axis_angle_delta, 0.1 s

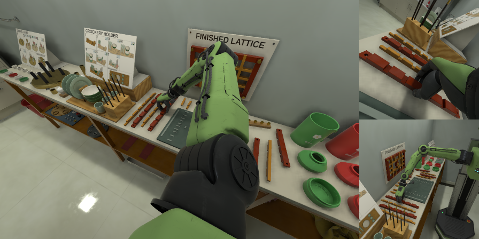R 430 -585 21, 0 0 -100, 100 -2 0, 21, tips 15 28 125, 24 64 126, 7 64 126, -10 40 66. Base. Head -65 48. Camera 83 -72 606, 28 -61 -74, -91 -42 0

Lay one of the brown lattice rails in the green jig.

position: 0.0 0.0 -0.1; rotation: 0.90 -0.11 0.43 0.1; gripper: 0.4; thumb: 0.2 2.0 -0.7; index: -0.2 -0.8 -0.3; middle: -0.1 -0.8 -0.4; ring: 0.0 0.0 -0.3
base: 0.0 0.0 0.0
head: 0.2 0.0
